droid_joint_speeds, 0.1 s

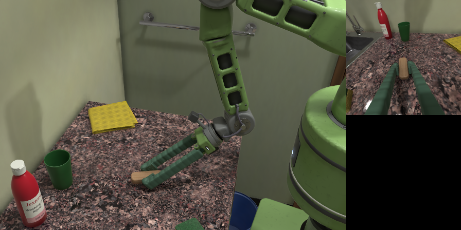R joints -12 65 134 162 72 -7, 584 205 31, 67 45 -59, 55 -83 0, 34. Torso joints 183. Camera 193 901 841, 33 -73 -59, -91 -42 1

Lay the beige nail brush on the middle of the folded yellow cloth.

[0.09, -0.32, 0.15, -0.09, -0.17, 0.03, 0.88, 0.000]
